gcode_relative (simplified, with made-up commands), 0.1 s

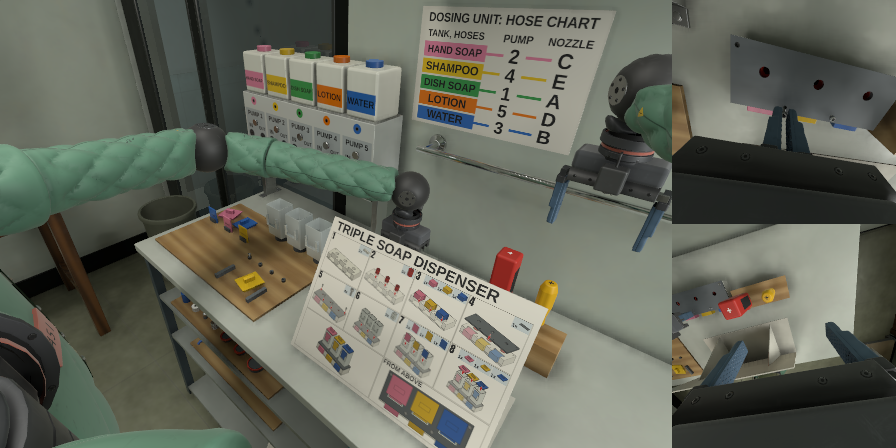R 813 -404 350, 0 0 -100, 0 -100 0, 110. L 843 -48 76, 0 0 -100, 0 -100 0, 8. Base. Camera 163 -458 669, 62 58 -52, 68 -73 0

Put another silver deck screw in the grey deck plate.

T2 G91 G1 X0.3 Y-0.9 Z-2.0 A0.0 B0.0 C0.5 S0.0
